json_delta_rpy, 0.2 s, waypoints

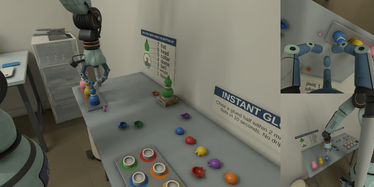R 291 197 917, -1 0 -100, 9 100 0, 24, tips 0 -20 132, 17 10 133, -18 10 133. Base. Camera 145 -501 1239, 38 79 -47, 89 -45 -4

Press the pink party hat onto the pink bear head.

{"arm": {"position": {"x": 3.4, "y": -28.6, "z": -82.0}, "rotation": {"roll": -0.2, "pitch": 0.0, "yaw": 5.8}, "thumb": {"thumb_x": 0.0, "thumb_y": -0.2, "thumb_z": 0.1}, "index": {"index_x": -0.5, "index_y": 0.2, "index_z": 0.1}, "middle": {"middle_x": -0.3, "middle_y": -0.4, "middle_z": -0.1}}, "base": {"forward": -0.3, "left": 0.0, "turn_left": 0.0}}
